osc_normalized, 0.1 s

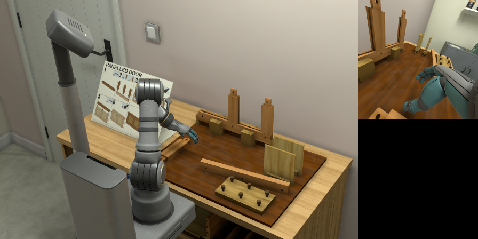R 451 128 89, 46 -2 -89, -5 -100 0, 57, tips 12 4 105, 20 74 105, 5 74 106. Base. Camera -887 -927 1269, 65 53 -54, 60 -80 -6

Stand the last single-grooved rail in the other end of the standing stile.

[-0.046, 0.077, -0.043, 0.002, 0.062, 0.002, -0.43, 0.000, 0.000, 0.000, 0.000, 0.000, 0.000, 0.000, 0.000, 0.000, 0.000, 0.000, 0.000]
